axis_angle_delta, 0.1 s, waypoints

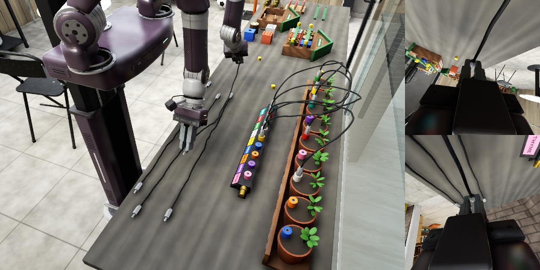R 332 -179 103, 3 -48 -88, 98 -16 12, 13. L 335 393 104, 5 61 -79, -96 -20 -21, 13. Base. Camera 612 -743 742, -27 67 -69, 93 37 0

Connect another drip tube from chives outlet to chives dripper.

right position: 1.3 -0.5 4.3; rotation: 0.85 -0.37 -0.37 17.6; gripper: 0.0
left position: 1.6 -1.8 4.2; rotation: -0.35 -0.72 0.59 12.9; gripper: 0.0
base: 0.0 0.0 0.0
